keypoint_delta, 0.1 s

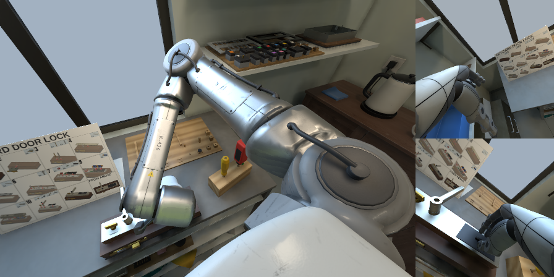R -133 549 236, -2 100 3, -43 -4 90, 16, tips 16 35 134, 26 67 135, 7 67 135, -10 43 71. L -618 199 -128, 0 100 0, 63 0 -78, 104, tips 9 10 133, 25 -112 135, 7 -113 135, -11 -113 131. Base. Head -39 46. Camera 665, 0 72 70, 100 0 0

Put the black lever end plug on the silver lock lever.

R500494499502500497499500505t500499500i500500501m500500500r500501500 L500500500500500499500500499 B500500500
